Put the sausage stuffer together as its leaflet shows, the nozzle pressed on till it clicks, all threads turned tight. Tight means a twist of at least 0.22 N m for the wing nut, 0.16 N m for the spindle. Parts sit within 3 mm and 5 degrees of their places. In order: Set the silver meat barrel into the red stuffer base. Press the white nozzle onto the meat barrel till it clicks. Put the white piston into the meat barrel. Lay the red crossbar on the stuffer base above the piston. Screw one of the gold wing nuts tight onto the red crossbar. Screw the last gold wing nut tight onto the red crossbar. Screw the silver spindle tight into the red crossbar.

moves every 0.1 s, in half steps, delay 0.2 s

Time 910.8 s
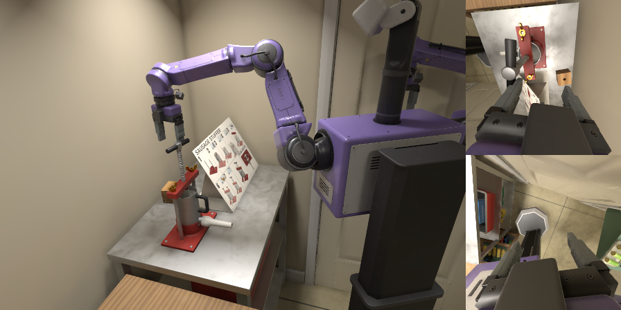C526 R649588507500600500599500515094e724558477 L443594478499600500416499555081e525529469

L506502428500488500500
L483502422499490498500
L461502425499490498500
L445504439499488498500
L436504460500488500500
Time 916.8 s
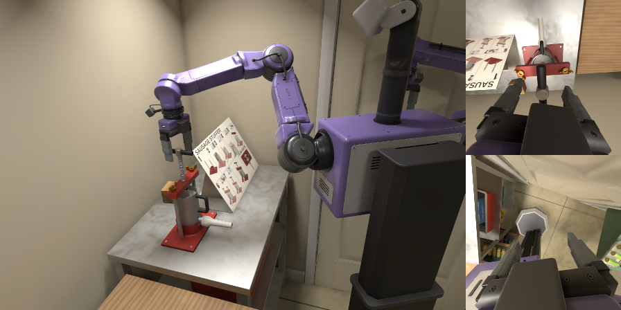C526 R649588507500600500599500515094e724558477 L451600463500600500445499417082e533533478

L500500500500500500460
L500500500500500500460
L500500500500500500460
L500500500500500500460
L499500498500500500477
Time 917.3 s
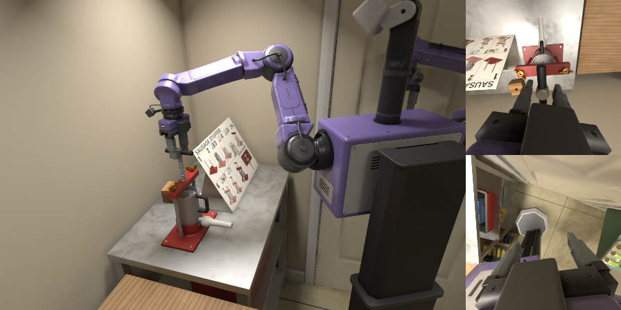C526 R649588507500600500599500515094e724558477 L451600464500600500445499417027e533533478

L499500498500506500500
L499500498500528500500
L499500498500552500500
L499500498500572500500
L499500498500580500500e500490484
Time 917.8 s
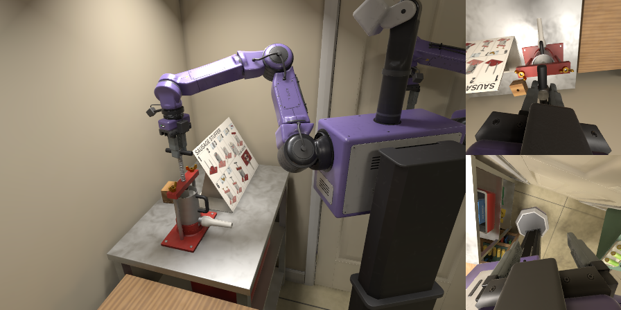C526 R649588507500600500599500515094e724558477 L451600464500600500438500421023e533533478

L499500498500580500500
L499500498500574500500
L499500498500566500500
L499500498500556500500
L499500498500552500500
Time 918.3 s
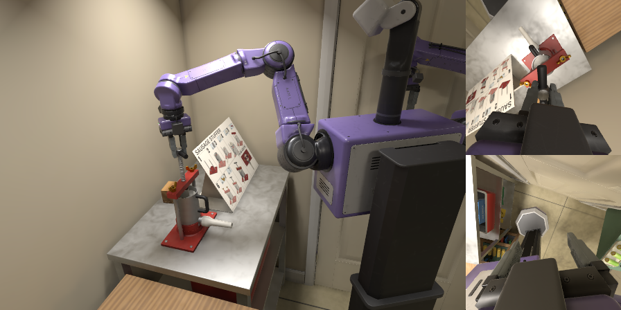C526 R649588507500600500599500515094e724558477 L451600464500600500407500464023e533531474

L500500500500548500500e499494493
L500500500500546500500
L500500500500542500500
hold
L499500498500516500500
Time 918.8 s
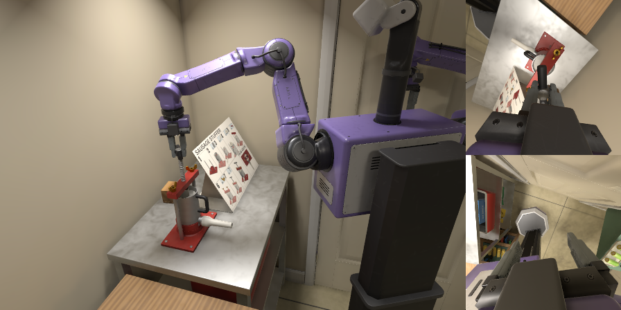C526 R649588507500600500599500515094e724558477 L451601464500600500400500498023e533529472

hold
hold
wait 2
L502500499500502500533
L500500497
L500500497500500500500
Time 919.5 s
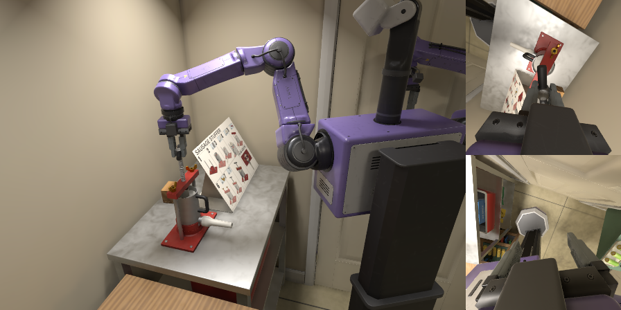C526 R649588507500600500599500515094e724558477 L451601464500600500400500507023e532528471

hold
L500494500
L500476500
L502452499
L505426493
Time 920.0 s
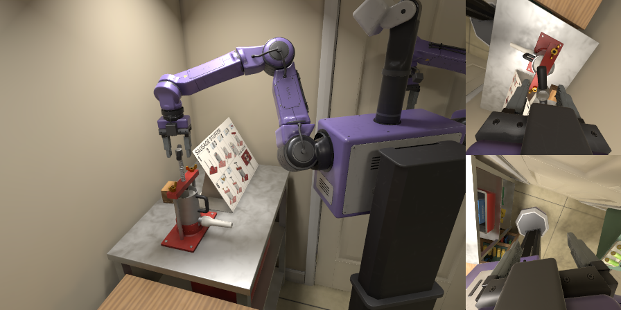C526 R649588507500600500599500515094e724558477 L451601463500600500400500507056e533528471

L512410484
L528420462
L545442439e544484475
L563470416e553494491
L572488406e555502505
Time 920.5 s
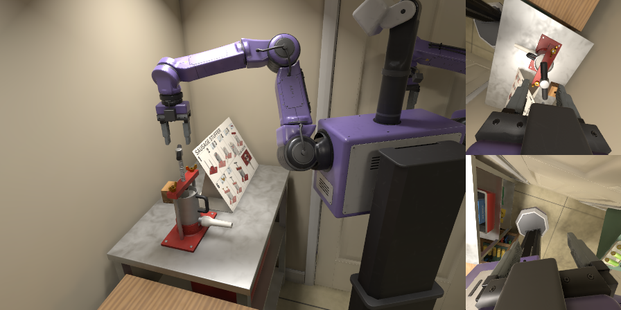C526 R649588507500600500599500515094e724558477 L452587461499600500400499508056e536525466

L567496413e546508516
L556500427e533512519
L534502454e517510517
L517502477e508508512
hold
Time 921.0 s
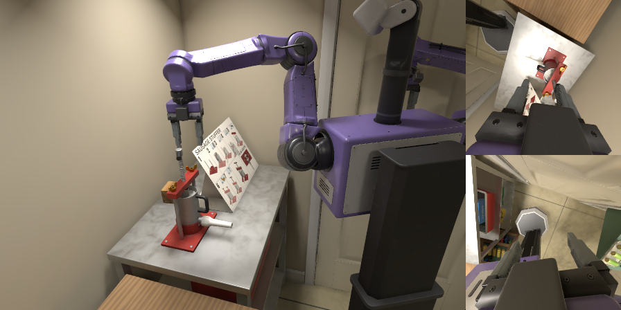C526 R649588507500600500599500515094e724558477 L465583444499600501400499507056e546525466

hold
hold
hold
hold
hold
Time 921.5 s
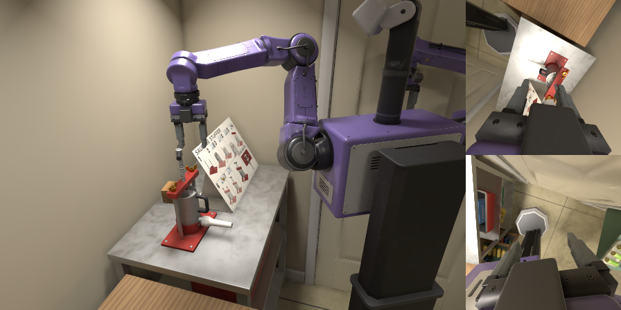C526 R649588507500600500599500515094e724558477 L467583441500600500400500508056e547526468

hold
hold
hold
hold
hold
